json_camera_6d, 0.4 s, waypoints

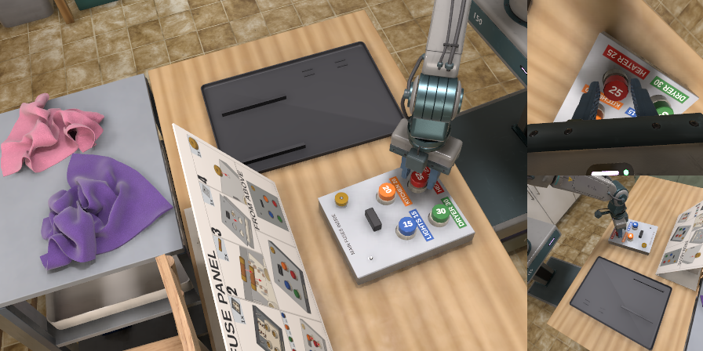R 291 2 1088, 11 55 83, 84 40 -38, 40. Camera 999, -11 -55 -83
{"arm": {"position": [0.291, 0.002, 1.088], "rotation": [0.537, -0.733, 0.417, 0.837, 0.398, -0.376], "gripper": 0.040}}

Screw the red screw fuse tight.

{"arm": {"position": [0.292, 0.002, 1.087], "rotation": [0.544, -0.730, 0.413, 0.832, 0.409, -0.375], "gripper": 0.000}}
